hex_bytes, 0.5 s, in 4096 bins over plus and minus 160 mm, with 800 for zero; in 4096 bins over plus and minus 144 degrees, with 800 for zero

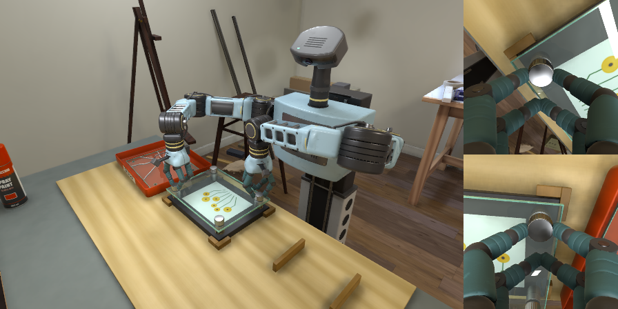R -191 532 811, 0 100 1, -73 0 68, 20, tips 19 -18 130, 19 18 131, -19 5 126, -19 -5 126. L 74 531 752, 0 100 1, -99 0 -17, 20, tips 19 18 130, 19 -18 131, -19 -5 126, -19 4 126. Base. Camera 613, -1 47 88, 100 2 0

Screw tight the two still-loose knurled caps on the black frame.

83E7628008027FEA51F338008008008008008008008008008008008008407627FF7FE7FFA5DF33800800800800800800800800800800800800800800800
